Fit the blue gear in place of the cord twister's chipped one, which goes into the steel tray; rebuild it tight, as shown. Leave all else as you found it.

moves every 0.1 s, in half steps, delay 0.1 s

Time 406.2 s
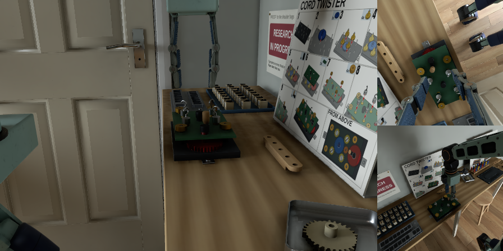C518 R499528422500600500401500510062e418429408

R480454540502500500540
R488474523502500500540
R495490509500500502540
hold
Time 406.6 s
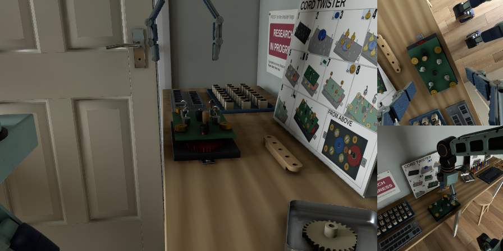C518 R495519429501600500401501510119e412428407

hold
R500500500
R507500513500496500460
R522500536500488500460
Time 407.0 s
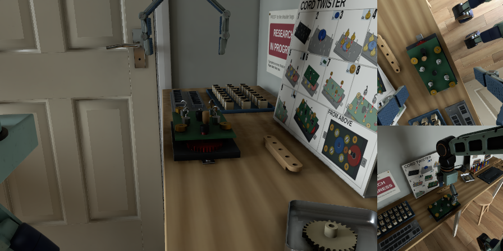C518 R495519429500600500401500510138e413428407

R540502558500478500460
R552506577500472500460
R552518579500468500460
R545538570502464498460
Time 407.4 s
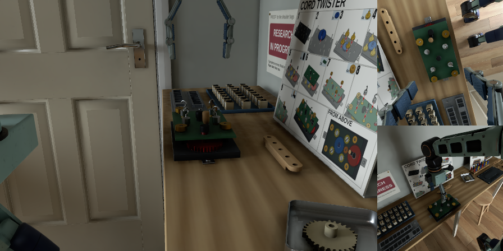C518 R504520443499600500400499493099e422431414

R533562551502464498460
R519582530502468498460
R509584513502476498471
R502570504
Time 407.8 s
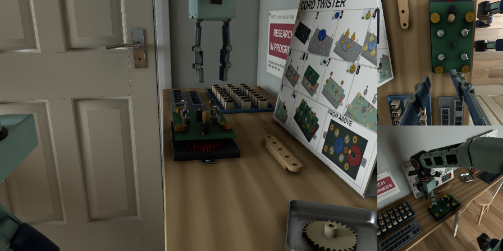C518 R511535453499600500406499467041e433438421

R500544500
R500520498
hold
hold
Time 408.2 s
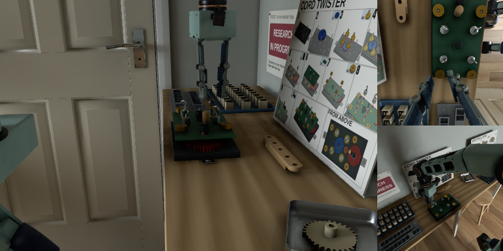C518 R511543453500600500406500465033e435440423

hold
R500518500
R500534500
R500536500
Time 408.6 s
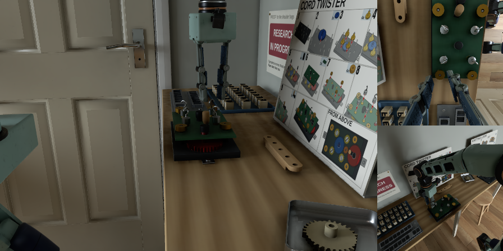C518 R511545453500600500406500465033e436440423

R500526500
R500516500
hold
hold
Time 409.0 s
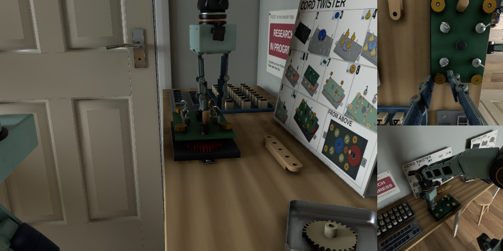C518 R511550453500600500406500465033e438442424

R500500500
hold
hold
R500500500500500500480
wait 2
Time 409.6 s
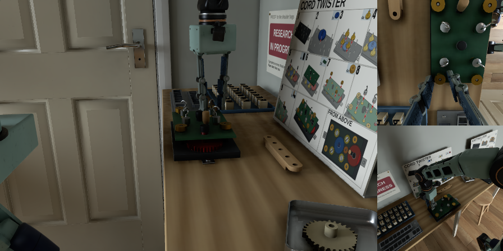C518 R511550453500600501406500465030e438442424

hold
hold
hold
R500500500498504500500
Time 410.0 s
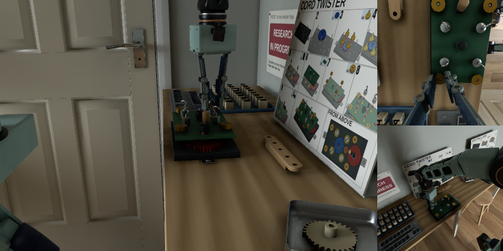C518 R511550453500600501406500465022e438442424

R500500500498510500500
R500500500500518500500
R500500500500520500500
R500500500500516500500
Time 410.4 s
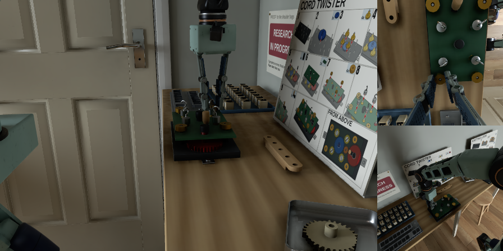C518 R511550453500600500404500473022e438442424

R500500500500494500500
hold
hold
hold
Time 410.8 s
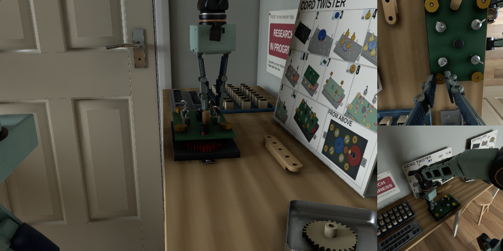C518 R511550453500600500404500473022e437442424

hold
R500500500500498500512
hold
hold
hold
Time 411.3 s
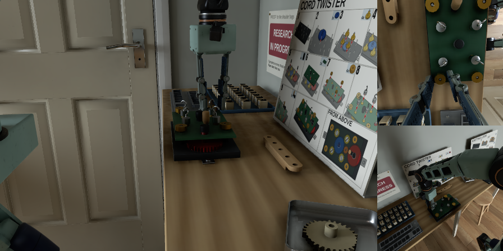C518 R511550453500600500404500472034e437442424

R500488500
R500466500
R498450498
R495446492
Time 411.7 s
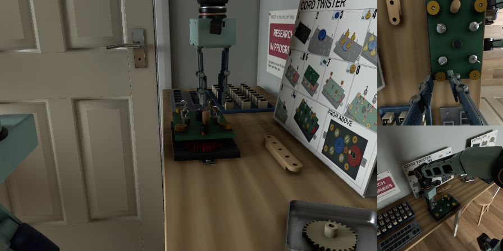C518 R511546453500600500404500472034e436441424

R488446479500500500540
R474450462500500500540
R465452449500500502540
R462450440500500502540
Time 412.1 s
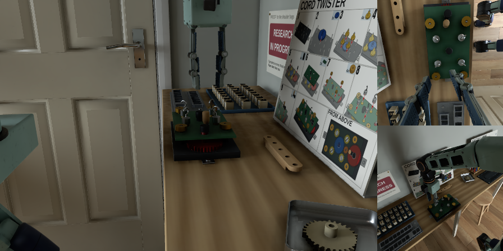C518 R506533446500600500404500472058e427434417

R462450438500500500540
R460450438500500500540
R464454445498500502540
R474466458498500502537
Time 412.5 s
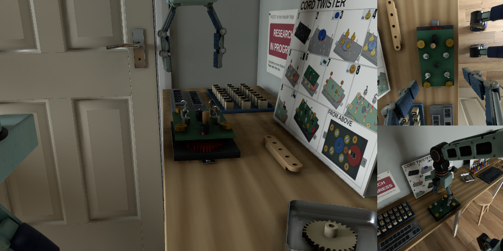C518 R498523434501600501404501472108e418429410

R483480476
hold
hold
hold
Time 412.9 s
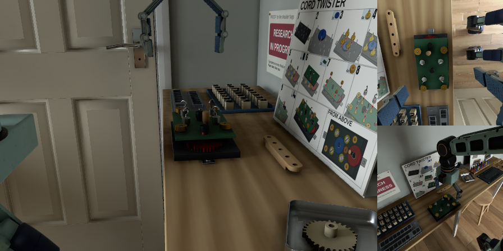C518 R495519429500600500404500472138e413428406

R500500500
hold
hold
hold
